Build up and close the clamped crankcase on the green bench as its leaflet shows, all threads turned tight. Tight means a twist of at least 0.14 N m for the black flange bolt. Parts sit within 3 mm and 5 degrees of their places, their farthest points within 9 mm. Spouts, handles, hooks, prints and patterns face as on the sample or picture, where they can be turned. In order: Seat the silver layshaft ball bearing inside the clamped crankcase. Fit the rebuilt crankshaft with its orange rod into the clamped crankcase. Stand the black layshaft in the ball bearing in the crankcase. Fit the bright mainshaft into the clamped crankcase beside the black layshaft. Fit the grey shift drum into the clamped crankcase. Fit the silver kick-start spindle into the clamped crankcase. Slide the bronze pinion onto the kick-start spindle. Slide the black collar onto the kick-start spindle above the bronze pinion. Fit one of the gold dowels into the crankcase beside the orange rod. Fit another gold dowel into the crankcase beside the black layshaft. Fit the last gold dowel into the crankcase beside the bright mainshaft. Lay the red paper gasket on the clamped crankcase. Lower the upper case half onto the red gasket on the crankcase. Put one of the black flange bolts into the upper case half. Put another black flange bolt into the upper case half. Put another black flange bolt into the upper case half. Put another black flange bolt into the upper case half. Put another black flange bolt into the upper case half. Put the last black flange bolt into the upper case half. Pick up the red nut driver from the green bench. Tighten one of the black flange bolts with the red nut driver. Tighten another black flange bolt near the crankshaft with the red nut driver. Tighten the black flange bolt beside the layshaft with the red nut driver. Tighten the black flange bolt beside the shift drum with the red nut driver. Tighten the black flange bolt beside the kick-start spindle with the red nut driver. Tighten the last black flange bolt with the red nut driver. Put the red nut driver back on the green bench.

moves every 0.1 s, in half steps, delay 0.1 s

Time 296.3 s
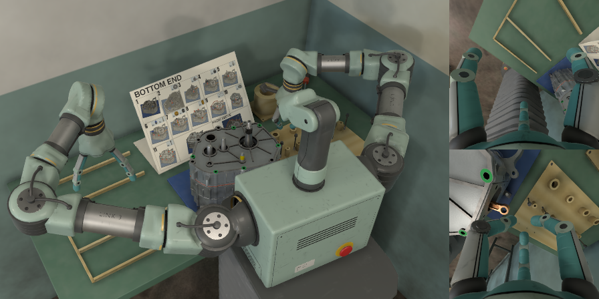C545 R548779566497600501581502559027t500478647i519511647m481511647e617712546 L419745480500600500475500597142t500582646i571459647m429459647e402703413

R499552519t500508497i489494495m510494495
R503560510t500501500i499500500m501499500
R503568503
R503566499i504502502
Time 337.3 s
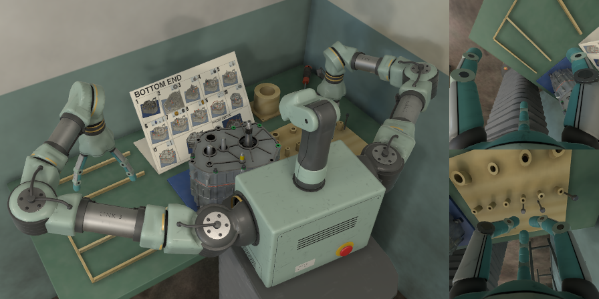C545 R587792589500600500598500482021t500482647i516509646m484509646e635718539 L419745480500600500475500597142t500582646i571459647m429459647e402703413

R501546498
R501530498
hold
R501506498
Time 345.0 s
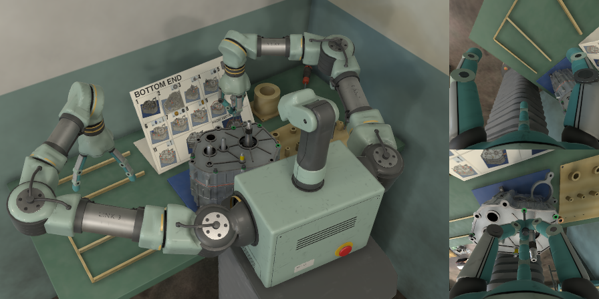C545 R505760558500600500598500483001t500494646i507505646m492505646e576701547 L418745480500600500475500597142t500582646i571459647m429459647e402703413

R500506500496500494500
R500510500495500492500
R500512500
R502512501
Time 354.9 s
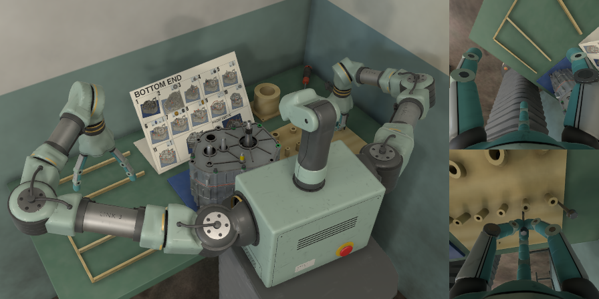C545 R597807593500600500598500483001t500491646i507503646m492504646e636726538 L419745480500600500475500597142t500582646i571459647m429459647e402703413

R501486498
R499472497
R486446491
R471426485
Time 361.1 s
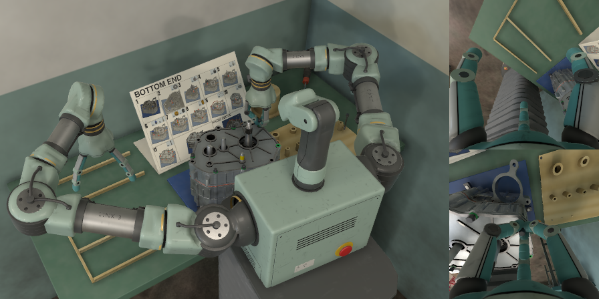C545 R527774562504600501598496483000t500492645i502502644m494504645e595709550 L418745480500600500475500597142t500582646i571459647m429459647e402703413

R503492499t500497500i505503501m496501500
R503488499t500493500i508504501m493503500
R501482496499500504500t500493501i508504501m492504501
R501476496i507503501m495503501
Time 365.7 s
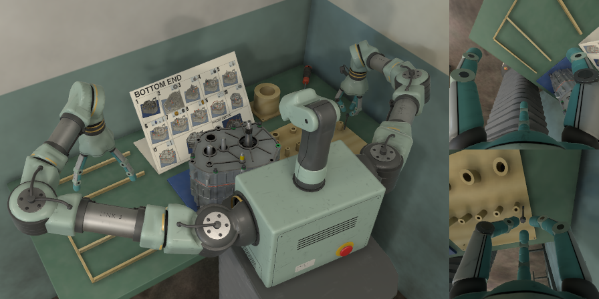C545 R611798606500600500598500483021t500482646i516509647m484509647e632723540 L419745480500600500475500597142t500582646i571459647m429459647e402703413

hold
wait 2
R499506496
R499516497
R497528497
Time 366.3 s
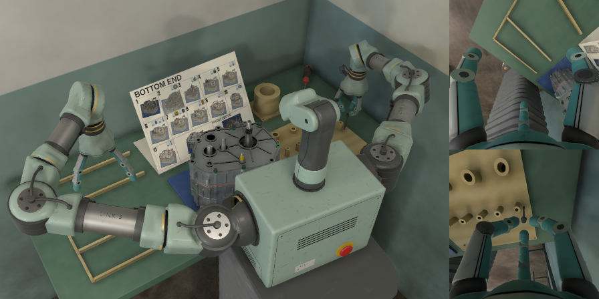C545 R611798606500600500598500483021t500482646i516509647m484509647e632723540 L419745480500600500475500597142t500582646i571459647m429459647e402703413

R497536497
R499534497
R501528498t500503501i496498500m504498500
R501518498t500504501m505497500
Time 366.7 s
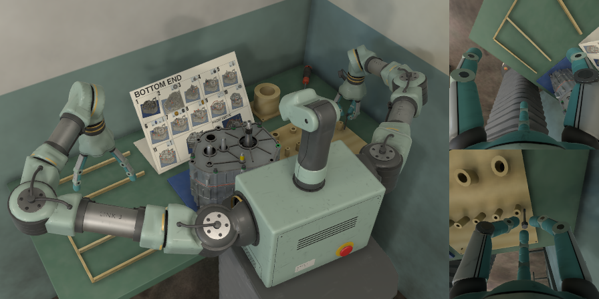C545 R610804606500600500598500483021t500482646i516509647m484509647e631726541 L419745480500600500475500597142t500582646i571459647m429459647e402703413

R501512496t500505500i495497500m505497500
Rt500506500i495497500m505497500
Rt500506500i495497500m505497500
Rt500505500i495497500m505497500
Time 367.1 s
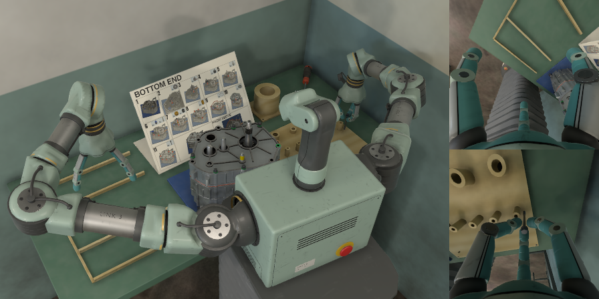C545 R610807606500600500598500483008t500489647i511506647m490506647e631728541 L419745480500600500475500597142t500582646i571459647m429459647e402703413

Rt500506499i495497499m506497499
Rt500503498i497498498m504498497
Rt500506497i493496495m508495495
R499496497t500508495i489493492m511493492
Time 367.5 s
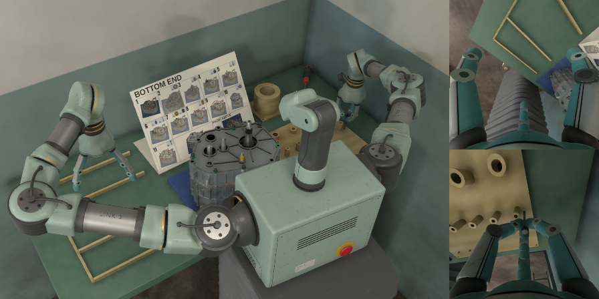C545 R610807606500600500598500483003t500492647i509505647m492505647e631728541 L419745480500600500475500597142t500582646i571459647m429459647e402703413

R499486497i489494493
R499470497
R498440495
R493414489
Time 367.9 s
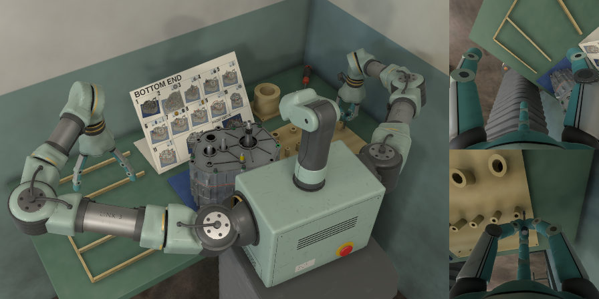C545 R610805606500600500598500483001t500492646i508504646m493504647e631726541 L419745480500600500475500597142t500582646i571459647m429459647e402703413

R482392474
R468384459
R450396437
R436414419
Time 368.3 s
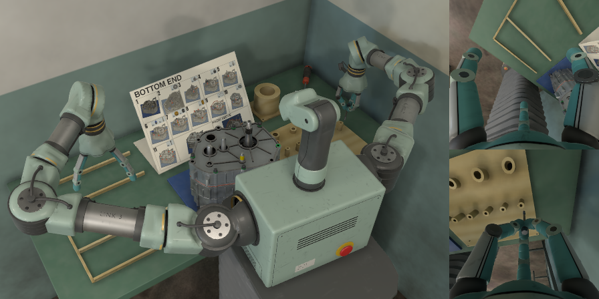C545 R608791604500600500598500483001t500492646i508504646m493504647e635719539 L419745480500600500475500597142t500582646i571459647m429459647e402703413

R422430406
R414440403
R410442403e505468493
R407444404
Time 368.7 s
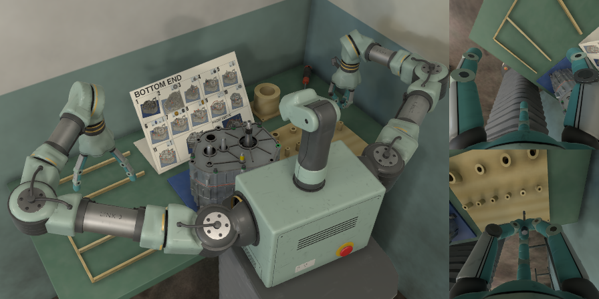C545 R597779591500600501598500483001t500492646i508504646m493504647e641713535 L419745480500600500475500597142t500582646i571459647m429459647e402703413

R404442406
R404442408
R403440409
R404440412
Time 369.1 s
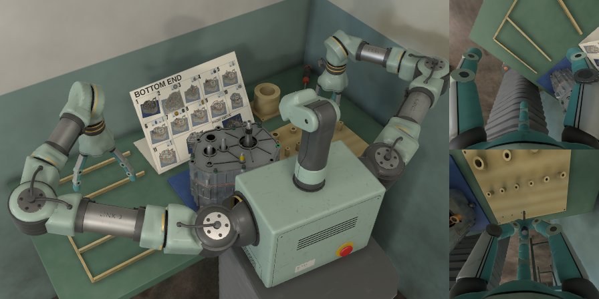C545 R582771576500600501598500483001t500492646i508504646m493504646e640709535 L419745480500600500475500597142t500582646i571459647m429459647e402703413

R404442412
R402442411
R401446411
R401450409
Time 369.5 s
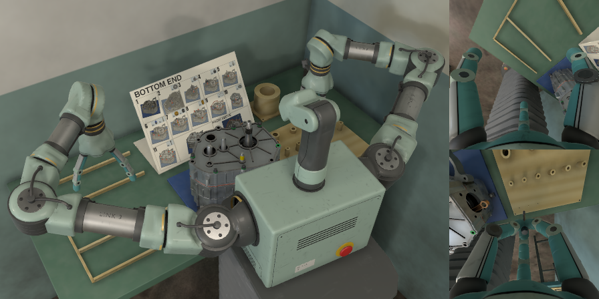C545 R565761561500600501598500483001t500492646i508504646m493504646e631703539 L419745480500600500475500597142t500582646i571459647m429459647e402703413

R400458406
R403470405
R409492410t500508496m511495494
R421512418
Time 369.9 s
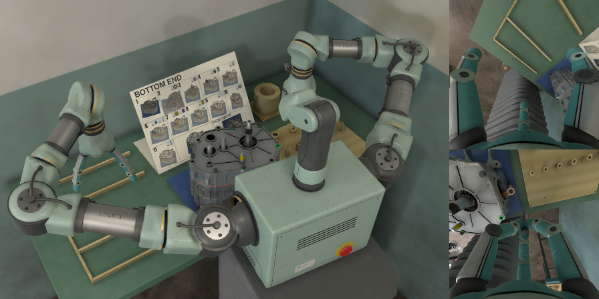C545 R549755547501600501598500483001t500492646i508504646m493504647e618699543 L419745480500600500475500597142t500582646i571459647m429459647e402703413

R445524442
R468528465
R488522485
R498514493
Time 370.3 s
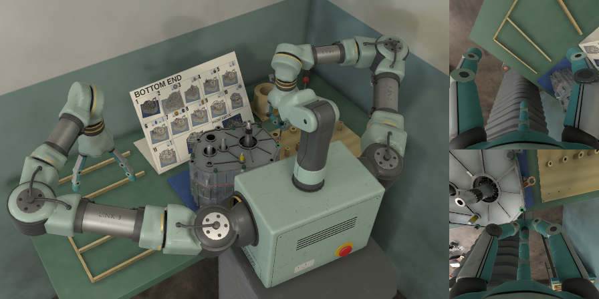C545 R540758538501600500598499483001t500492646i508504646m493504647e610701546 L418746480500600500475500597142t500582646i571459647m429459647e402703413

hold
hold
hold
hold
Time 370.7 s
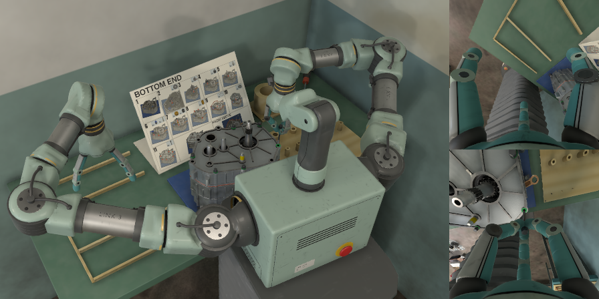C545 R540760537500600500598500483001t500492646i508504646m493504647e610702546 L419745480500600500475500597142t500582646i571459647m429459647e402703413

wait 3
R504498501
hold
hold
R504498499
hold
hold
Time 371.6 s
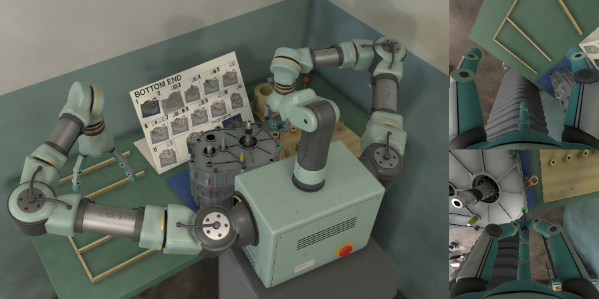C545 R540760538500600500598500483001t500492646i508504646m493504647e610702546 L418745480500600500475500597142t500582646i571459647m429459647e402703413

hold
R501502496498500499500
R501506496499500497500
R499510496
R501512498499500497500
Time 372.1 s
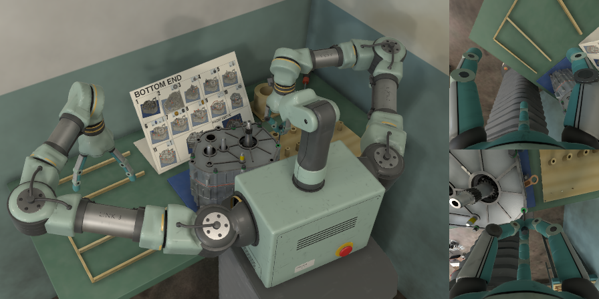C545 R540760538501600500598499483001t500492646i508504646m493504647e610702546 L419745480500600500475500597142t500582646i571459647m429459647e402703413

R501514498
R503512499
R503508499
hold
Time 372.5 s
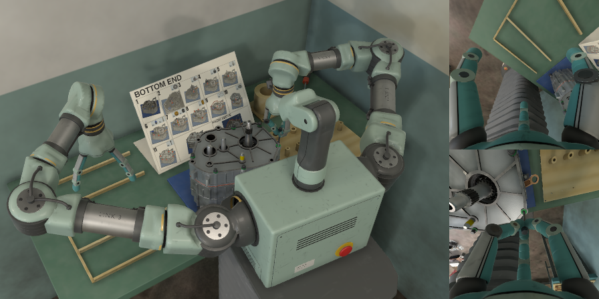C545 R540763538502600499598498483001t500492646i508504646m493504647e609703547 L418745480500600500475500597142t500582646i571459647m429459647e402703413

hold
hold
R503508499
R503520499
R503538499
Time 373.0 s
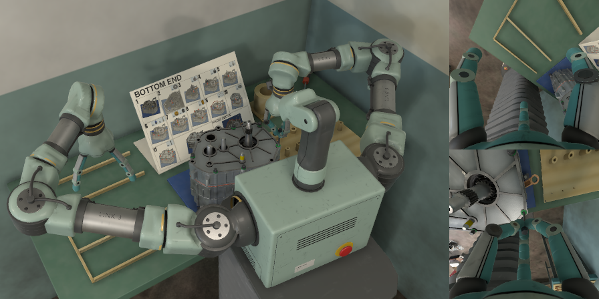C545 R540764538502600499598498483001t500492646i508504646m493504647e609704547 L418745480500600500475500597142t500582646i571459647m429459647e402703413

R501546498
R503544497i489496494m510494494
R503536499
R503528499
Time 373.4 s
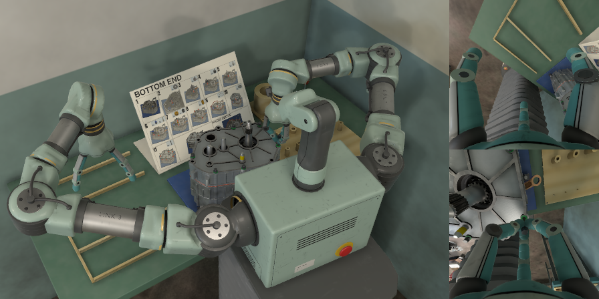C545 R540771538502600499598498483001t500492646i508505646m493504647e609708548 L418745480500600500475500597142t500582646i571459647m429459647e402703413

R503520499
hold
hold
hold
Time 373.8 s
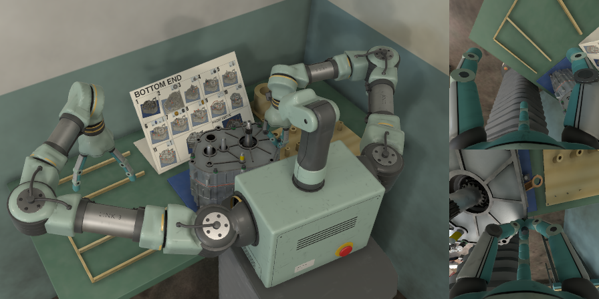C545 R540774538502600499598498483001t500492646i508505646m493504647e609710548 L419745480500600500475500597142t500582646i571459647m429459647e402703413

hold
R503496499t500506497i492496496m508496495
R503494499t500502499i497499499m503498499
Rt500499500i501500500m499500500
R503494499t500498500i502501500m498501500
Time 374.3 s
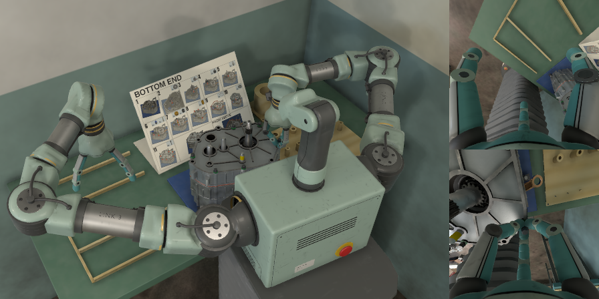C545 R540774538502600499598498483002t500492647i508505647m492505647e609710548 L418745480500600500475500597142t500582646i571459647m429459647e402703413

R503492499t500497499i503502499m497502499
R503486499t500496500i503502500m497502500
R503480499501500503500t500492500i506504500m494504500
R503476499i505503500m495503500
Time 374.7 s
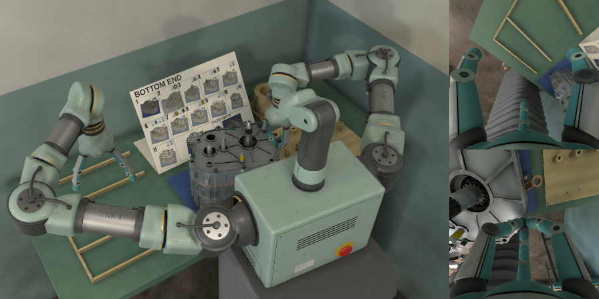C545 R540772538502600499598498483012t500486646i512508647m488507647e609709548 L418745480500600500475500597142t500582646i571459647m429459647e402703413

R503474497
R503478497501500503500i501500500
R503484497
hold
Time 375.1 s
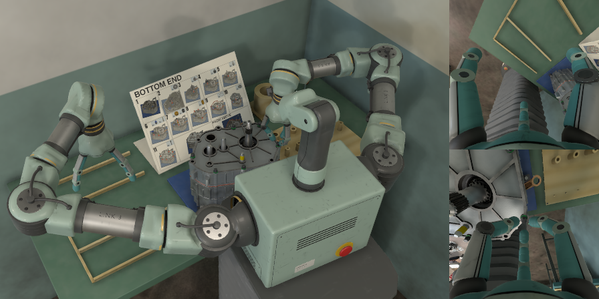C545 R540769537500600500598500483020t500482646i515509646m484509647e610708547 L419745480500600500475500597142t500582646i571459647m429459647e402703413

hold
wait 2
R509490505i501500500
R519482513t500498500i502501500m499501500
R535464528
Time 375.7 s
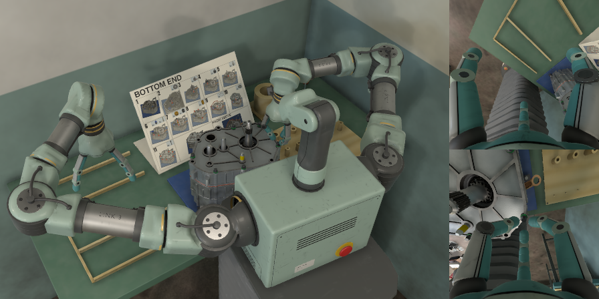C545 R540769538500600500598500483020t500482646i515509646m484509647e610707547 L418745480500600500475500597142t500582646i571459647m429459647e402703413

R551448540t500497500i503502500m497502500
R566432554i502501500
R574424565t500497500i502501500m497501500
R571428575t500498500m498501500
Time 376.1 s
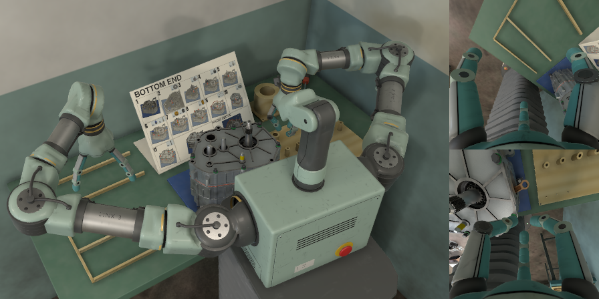C545 R547762543500600500598500483026t500479646i518510646m482510647e617704545 L418745480500600500475500597142t500582646i571459647m429459647e402703413

R559438577i501501500
R544456567i501501500
R528472551
R517484530
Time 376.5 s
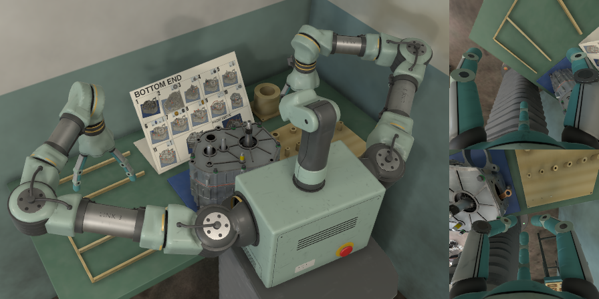C545 R556752555500600499598500483029t500477646i519511646m480511647e625698540 L419745480500600500475500597142t500582646i571459647m429459647e402703413

hold
R505496504
hold
hold
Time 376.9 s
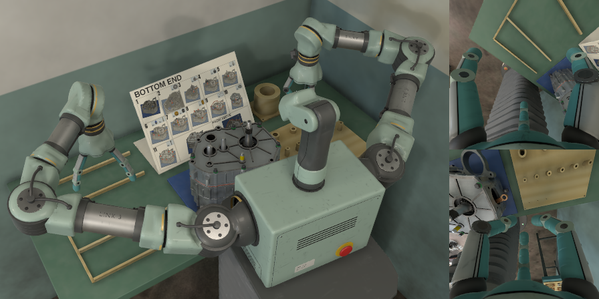C545 R558750559500600500598500483030t500477646i520512646m480511647e626697540 L419745480500600500475500597142t500582646i571459647m429459647e402703413

hold
R501498498
hold
R499498497
R499498497
R499498497
hold
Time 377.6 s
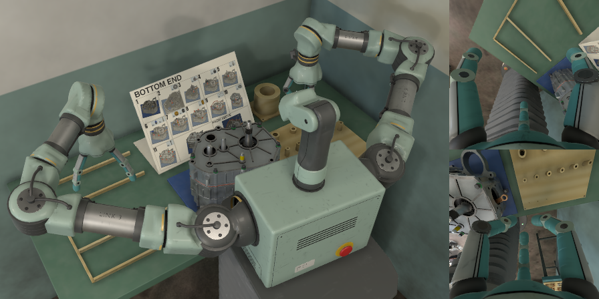C545 R558751559500600500598500483030t500477646i520512646m480511647e626697540 L419745480500600500475500597142t500582646i571459647m429459647e402703413

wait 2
B500499503
B499494510
B499488522
B498482534
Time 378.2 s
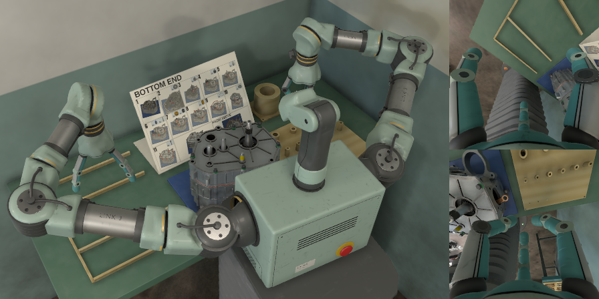C545 R556750559500600500599500484030t500477646i520512646m480511647e625697543 L418746478501600500474500596142t500582646i571459647m429459647e405703410

B498476545
B497470555
B497466563
B497463570
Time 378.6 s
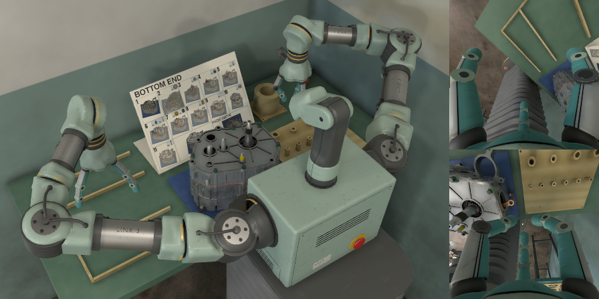C545 R549750563500600500600500496030t500477646i520512646m480511647e620698553 L422745466500600500463500593142t500582646i571459647m429459647e415703398

B497460575
B497458580
B497457581
B498457581
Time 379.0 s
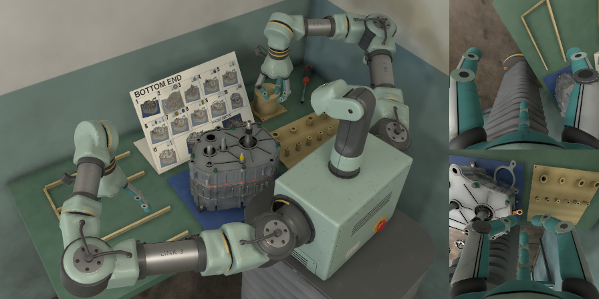C545 R535750567500600500598500518030t500477646i520512646m480511647e606697573 L432745445500600500444500583142t500582646i571459647m429459647e440703377

B498458578
B497460574
B497463569
B497467562
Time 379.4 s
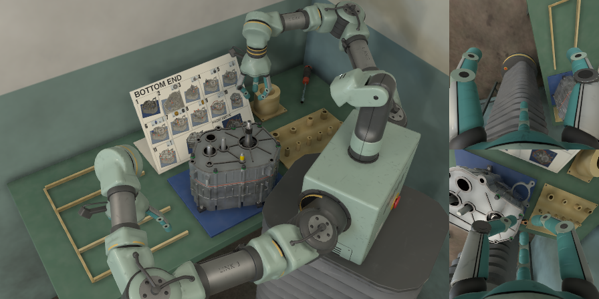C545 R518751569500600500591500542030t500477646i520512646m480511647e582697593 L449745425500600500425500566142t500582646i571459647m429459647e477703359

B498472553
B498478543
B498484532
B499490520
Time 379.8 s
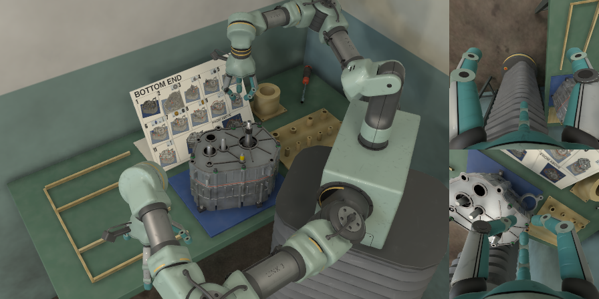C545 R508751567500600500584500555030t500477646i520512646m480511647e569697600 L461745415500600500416500554142t500582646i571459647m429459647e496703354

B499495508
hold
hold
hold
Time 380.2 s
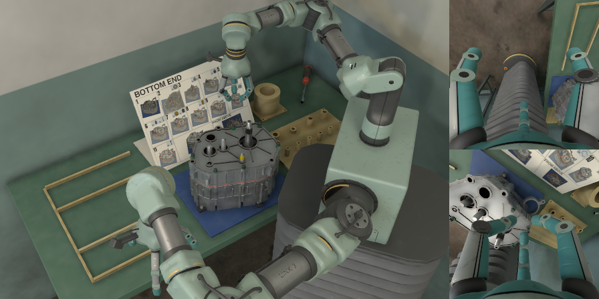C545 R506751567500600500582500557030t500477646i520512646m480511647e568697601 L463745413500600500414500552142t500582646i571459647m429459647e498703354

hold
hold
R509502510500502500500
R517508523500506500500
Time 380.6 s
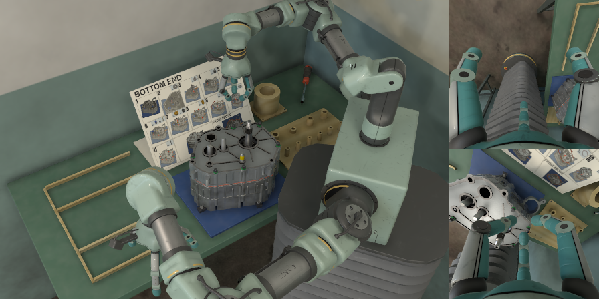C545 R507751567500600500582500557030t500477646i520512646m480511647e568698601 L463745413500600500414500552142t500582646i571459647m429459647e498703354

R532522546500510500500
R545534570500516500500
R556546591500520500500
R564554606500522500500
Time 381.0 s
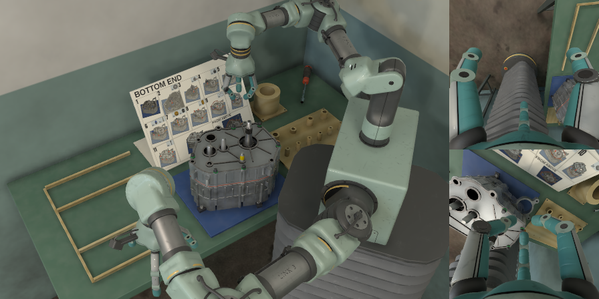C545 R511754574500600500586500552030t500477646i520512646m480511647e573700603 L463745413500600500414500552142t500582646i571459647m429459647e498703354

R568558612500524500500
R568560616502526501500
R568560616502526501500
R566560618502526501500
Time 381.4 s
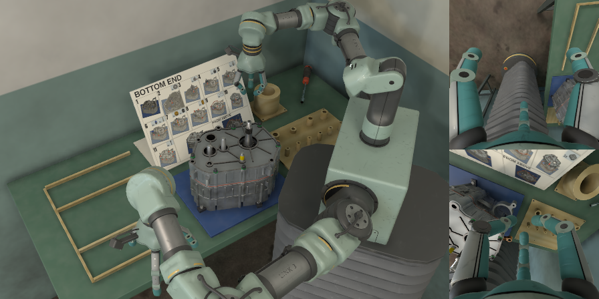C545 R521764591500600500592500540030t500477646i520512646m480511647e588707608 L463745413500600500414500552142t500582646i571459647m429459647e498703354

R564560617500526500500
R564560617500524500500
R564560617500524500500
R566560616502526501500
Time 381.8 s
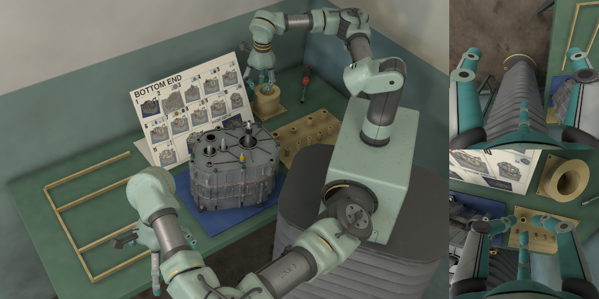C545 R530773610500600499596500527030t500477646i520512646m480511647e600713609 L463745413500600500414500552142t500582646i571459647m429459647e498703354

R569560614503526499500
R572560611503526499500m501499500
R577560609502526501500m501500500
R581560606502526501500
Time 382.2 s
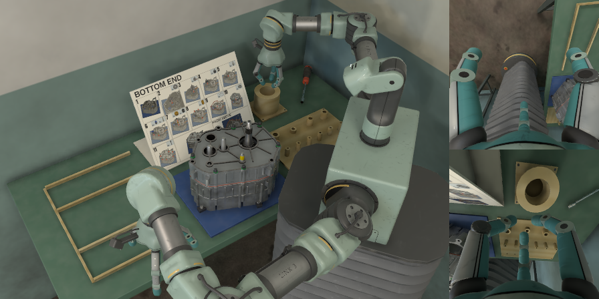C545 R540783628500600499599500514030t500477646i520512646m481511647e608718609 L463745413500600500414500552142t500582646i571459647m429459647e498703354

R589558600502526501500t500501500
R593558596500526500500
R599556589500526500500
R604556583500526500500
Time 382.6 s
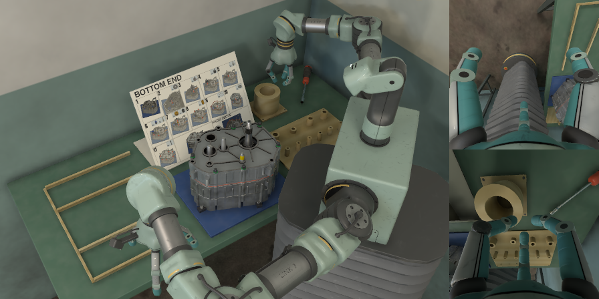C545 R556794646500600499600500498029t500478646i520512646m481511647e614722609 L463745413500600500414500552142t500582646i571459647m429459647e498703354

R609558576502526501500
R610560572503524499500
R602564565503522499500
R590566556503520499500
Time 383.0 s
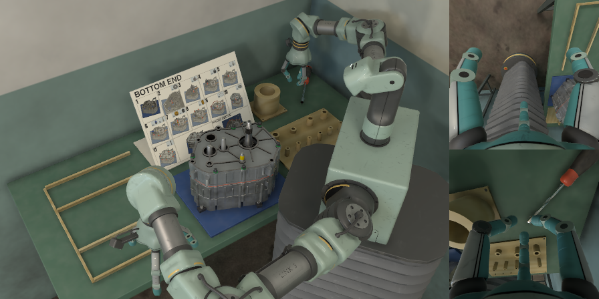C545 R570803656500600499599500486029t500478646i520512646m481511647e617723608 L463745413500600500414500552142t500582646i571459647m429459647e498703354

R563558538502514501500
R537546522
R514528507
R506514500
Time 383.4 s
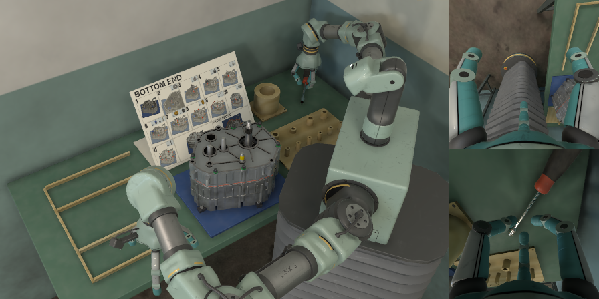C545 R580812663500600500598500479029t500478646i520512646m481511647e616726608 L463745413500600500414500552142t500582646i571459647m429459647e498703354

hold
hold
R501498498
hold
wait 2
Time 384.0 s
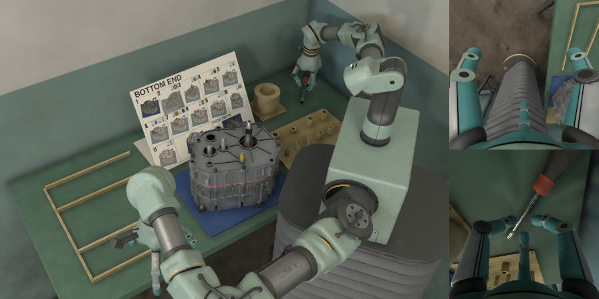C545 R580814663500600500598500478029t500478646i520512646m481511647e615727608 L463745413500600500414500552142t500582646i571459647m429459647e498703354

hold
hold
hold
R501494496
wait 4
R501506498
R501514498
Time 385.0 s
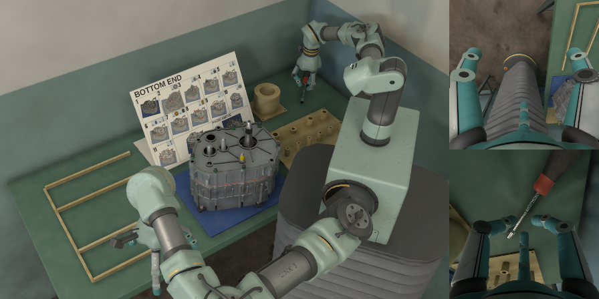C545 R580814663500600500598500478029t500478646i520512646m481511647e615727608 L463745413500600500414500552142t500582646i571459647m429459647e498703354

R501524498
R503530499500502500500e475508504
R503530499
R501524498t500504500i497498500m504498500
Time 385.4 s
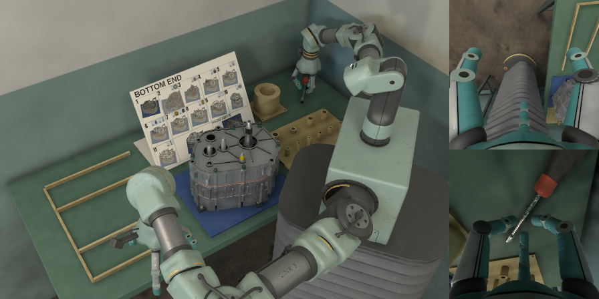C545 R580818663500600500598500478029t500478646i520512646m481511647e614728608 L463745413500600500414500552142t500582646i571459647m429459647e498703354

R501516498i496498500m504497500
Rt500504500i496498500m504497500
R501502498t500504500i496497500m504497500
Rt500504500i496497500m505497500
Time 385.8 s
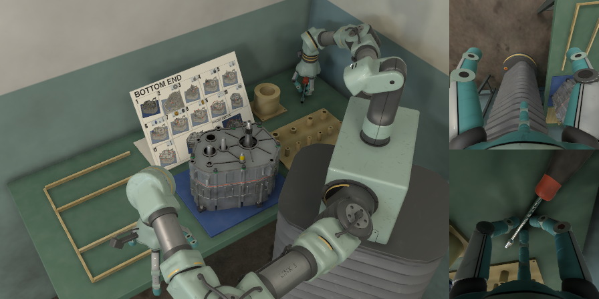C545 R580821663500600500597500477020t500482646i516510646m485509647e611729609 L463745413500600500414500552142t500582646i571459647m429459647e498703354

Rt500504500i496497500m505497500
Rt500504500i496498500m505497500
Rt500499500i496498500m505497500
Rt500499500i495497500m506496499
